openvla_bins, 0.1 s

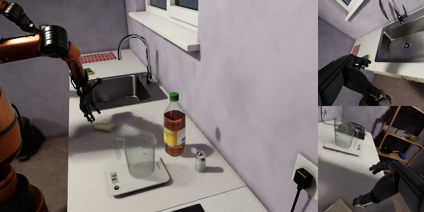R -299 46 1173, 50 83 25, -15 37 -92, 74, tips 13 -4 104, 20 83 105, 5 83 105, -8 34 55. L -629 -322 1347, 4 89 46, -37 44 -82, 81, tips 13 10 103, 18 -89 104, 3 -89 105, -11 -90 102. Camera 681, -4 -89 -46

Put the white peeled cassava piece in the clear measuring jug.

125 129 144 131 138 124 233 128 128 128 128 128 128 128 128 128 128 128 128 128 128 128 128 128 128 255 128 128 128 128 128 128 128 128 128 128 128 128
